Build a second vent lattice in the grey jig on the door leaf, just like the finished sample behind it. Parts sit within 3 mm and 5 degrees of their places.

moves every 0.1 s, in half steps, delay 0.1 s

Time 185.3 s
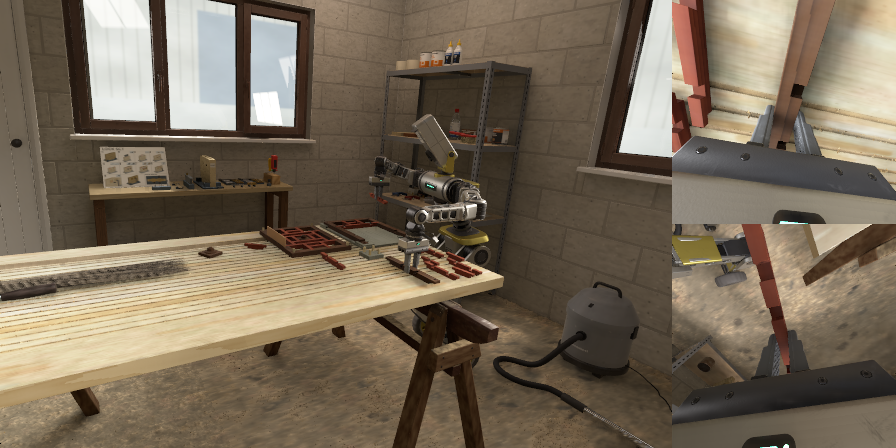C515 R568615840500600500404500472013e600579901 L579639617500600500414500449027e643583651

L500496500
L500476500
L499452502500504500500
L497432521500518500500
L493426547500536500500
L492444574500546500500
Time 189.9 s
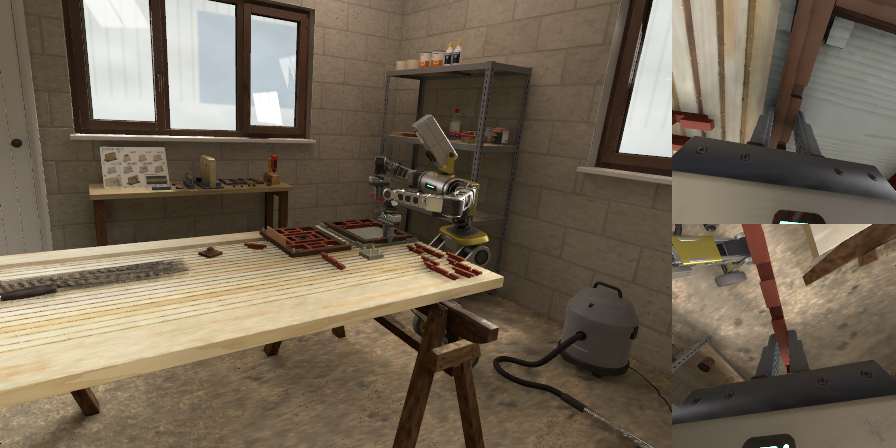C515 R568615840500600500404500472013e600580901 L567636705500600500449500586027e623582658

L500502500500500500510
hold
hold
hold
L500486500
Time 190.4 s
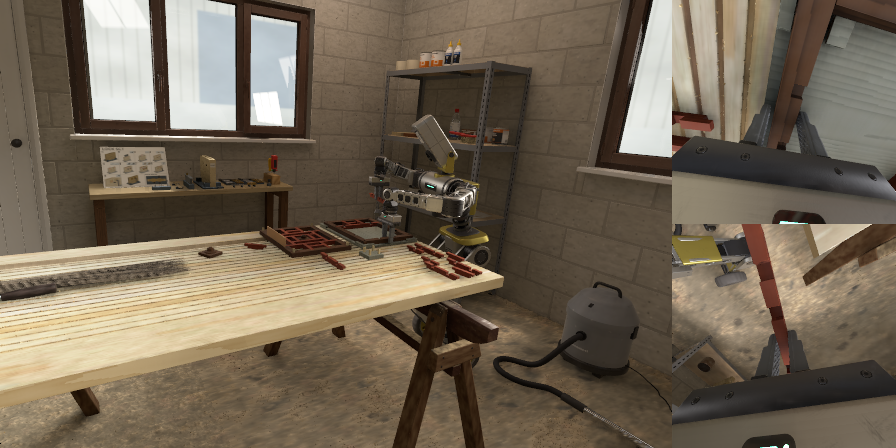C515 R568615840500600500404500472013e600580901 L567637705500600500449500586037e623582658

L498462500
L491440488
L481428464
L467438440
L456462420500498500500
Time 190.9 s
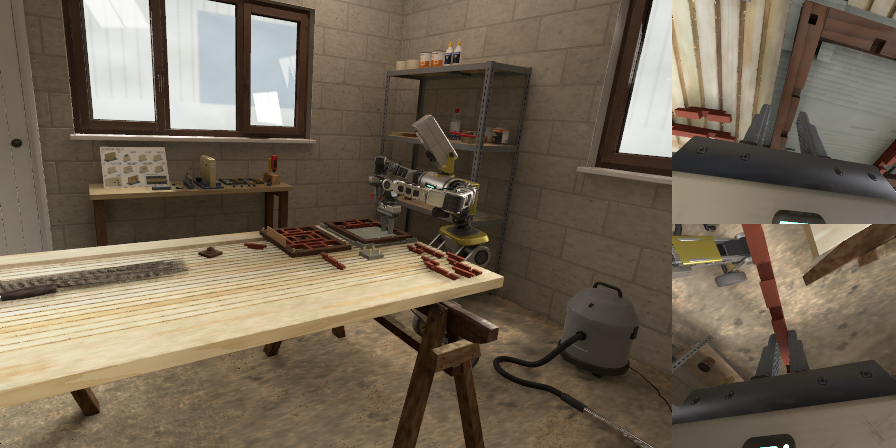C515 R568615840500600500404500472013e600580901 L564623699499600500449500586037e623578658

L449486410
L447498404500498500500
L448508406
L448518406
L454522421498498500500
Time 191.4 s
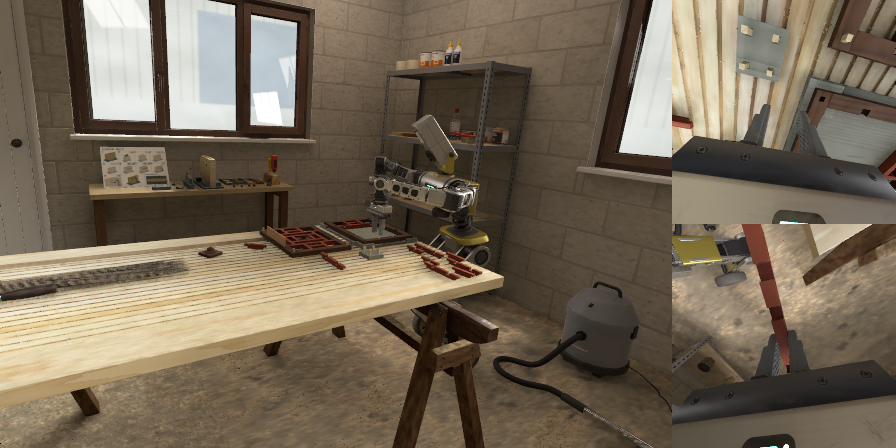C515 R568615840500600500404500472013e600580901 L549622672500600501448499585037e620577660

L467520442
L482514467
L492508485
hold
L498500500
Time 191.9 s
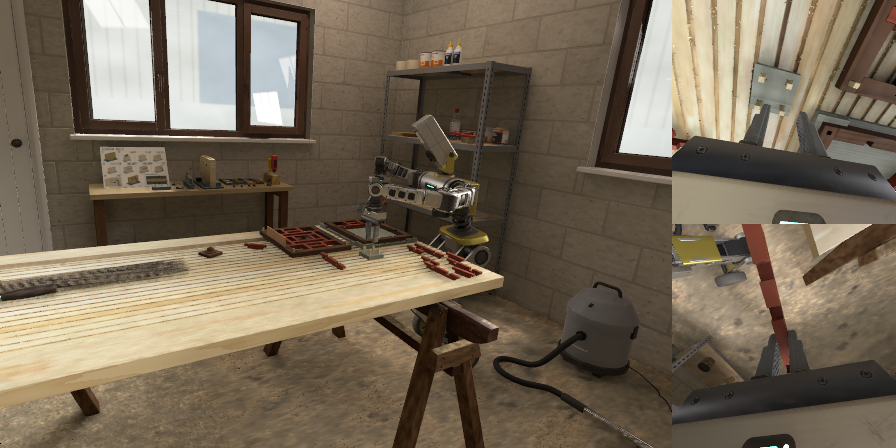C515 R568615840500600500404500472013e600580901 L545625664500600500447500585037e617578662

hold
hold
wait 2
L512508505500502500486
L519518510500504500500e524500488
Re500500500 L516530506
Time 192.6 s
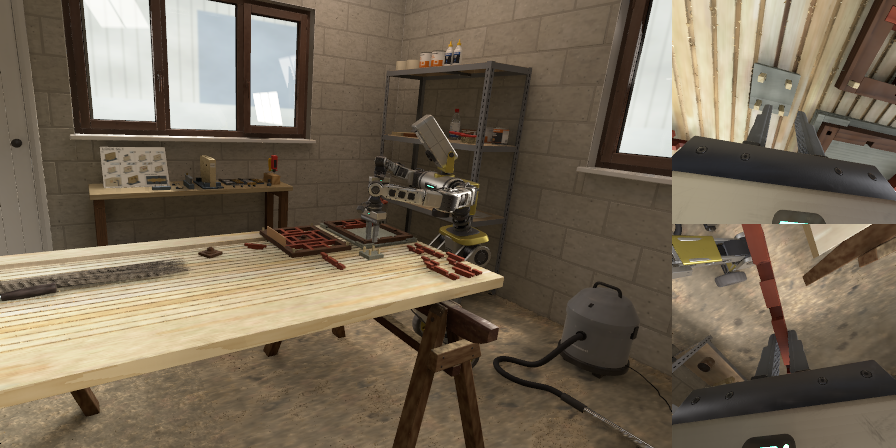C515 R568615840500600500404500472013e600580901 L546625664500600500447500585023e617578661

L507536502e507514494
L502532501500500500500
L500526500
L500512500
hold
